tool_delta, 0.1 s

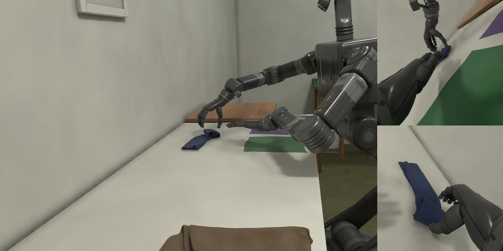R 80 389 1762, -17 98 -5, -95 -17 -27, 69, tips 15 5 124, 21 89 125, 4 89 125, -12 90 121, -27 89 109. L 223 431 1582, -40 87 27, 60 48 -65, 30, tips 55 -104 74, 26 -144 97, 4 -153 102, -18 -145 97, -40 -123 85. Base. Camera 1227, -1 21 98, 100 7 0

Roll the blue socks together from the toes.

R501499512501500500501t500500500i500500500m500500500r500500500l500502499 L500500500t500500500i500500500m500500500r500500500l500500500 B500500500
